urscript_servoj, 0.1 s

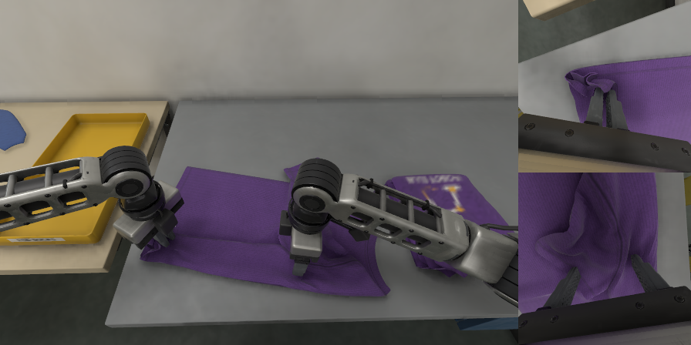R joints 40 28 -66 113 48 -101 169, 337 -82 816, 0 0 -100, -99 14 0, 80. L joints 54 51 -79 115 62 -84 124, 359 194 821, 1 0 -100, 87 -50 0, 7. Torso joints 432. Base. Head 0 49. Camera 118 0 1302, 66 0 -75, 0 -100 0
servoj([0.6925, 0.4874, -1.1550, 1.9647, 0.8382, -1.7690, 2.9449]) # right
rq_move(69) # right
servoj([0.9377, 0.8905, -1.3746, 2.0130, 1.0830, -1.4631, 2.1618]) # left
rq_move(239) # left
set_torso([0.432])
set_base([0.000, 0.000, 0.0000])
set_head([0.0006, 0.8504])

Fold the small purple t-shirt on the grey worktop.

servoj([0.6878, 0.4889, -1.1585, 1.9580, 0.8321, -1.7624, 2.9438]) # right
servoj([0.9393, 0.8912, -1.3736, 2.0119, 1.0838, -1.4646, 2.1598]) # left
rq_move(235) # left
set_head([-0.0012, 0.8486])
